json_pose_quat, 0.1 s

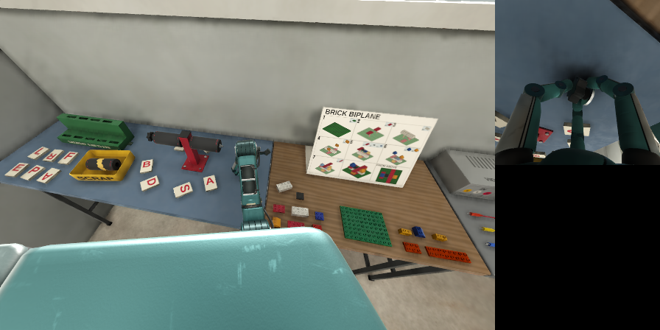R 53 524 23, -10 3 -99, -27 -96 0, 28, tips 0 -18 152, 22 13 152, -21 12 153. Base. Head 86 52. Camera 35 75 653, 4 61 -79, 100 -7 0
{"arm": {"position": [0.053, 0.524, 0.023], "rotation": [0.008, -0.989, 0.135, 0.052], "gripper": 0.028, "thumb": [0.000, -0.018, 0.152], "index": [0.022, 0.013, 0.152], "middle": [-0.021, 0.012, 0.153]}, "base": [0.000, 0.000, 0.000], "head": [1.501, 0.907]}

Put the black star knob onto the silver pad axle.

{"arm": {"gripper": 0.008, "thumb": [0.000, 0.007, 0.134], "index": [-0.015, -0.009, 0.124], "middle": [0.015, -0.009, 0.124]}, "head": [1.499, 0.907]}
